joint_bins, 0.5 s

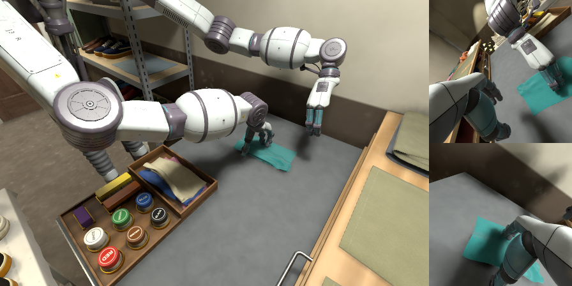R joints 62 6 -84 68 61 -49 -11, 614 234 29, -4 -12 -99, 29 95 -13, 119, tips 22 -14 152, 30 128 154, 6 129 154. L joints 55 30 -30 54 78 -80 -95, 806 322 154, 22 0 -98, 2 100 1, 61, tips 21 -17 153, 30 -99 155, 6 -99 155. Torso joints 561. Base. Camera 804 -412 606, -39 66 -64, 87 50 -2

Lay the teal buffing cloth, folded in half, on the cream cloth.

128 124 128 123 128 128 127 255 128 128 128 128 128 128 128 129 128 128 128 128 128 128 128 128 132 128 128 128 128 128 128 128 128 128 128 128 128 128
